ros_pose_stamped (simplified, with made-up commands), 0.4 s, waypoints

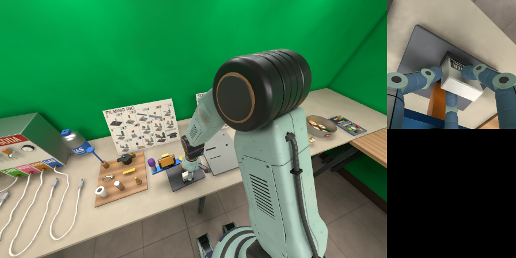R 352 98 869, 0 5 -100, -12 99 5, 31, tips 0 -23 145, 21 12 146, -21 12 146. Base. Head -19 46. Camera 49 184 1520, 66 -23 -72, -32 -95 0
pose: {position: {x: 0.3522, y: 0.0979, z: 0.8689}, orientation: {x: -0.060, y: 0.998, z: 0.027, w: 0.001}}
gripper: {position: 0.0311}
thumb: {thumb_x: 0.0000, thumb_y: -0.0226, thumb_z: 0.1451}
index: {index_x: 0.0209, index_y: 0.0119, index_z: 0.1461}
middle: {middle_x: -0.0208, middle_y: 0.0119, middle_z: 0.1463}
base: {forward: 0.0000, left: 0.0000, turn_left: 0.000}
head: {pan: -0.329, tilt: 0.798}

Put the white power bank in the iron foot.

pose: {position: {x: 0.3523, y: 0.0979, z: 0.8771}, orientation: {x: -0.060, y: 0.998, z: 0.027, w: 0.001}}
gripper: {position: 0.0356}
thumb: {thumb_x: 0.0000, thumb_y: -0.0260, thumb_z: 0.1468}
index: {index_x: 0.0226, index_y: 0.0126, index_z: 0.1461}
middle: {middle_x: -0.0219, middle_y: 0.0128, middle_z: 0.1462}
base: {forward: 0.0000, left: -0.0004, turn_left: 0.000}
head: {pan: -0.321, tilt: 0.798}
